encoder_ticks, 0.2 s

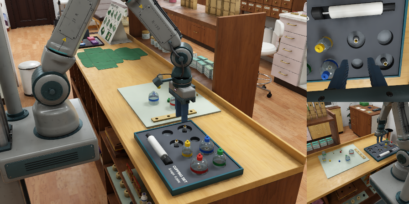R joints 1 24 -20 119 13 38 -30, 470 -132 131, 1 -1 -100, -1 100 -1, 34. Torso joints 574. Base. Camera 34 -975 649, 33 84 -44, 93 -38 -2
2060,2327,1822,3403,2196,2477,1707,34,574,0,0,2048

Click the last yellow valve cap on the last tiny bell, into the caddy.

1987,2326,1835,3405,2194,2471,1787,34,574,0,0,2048
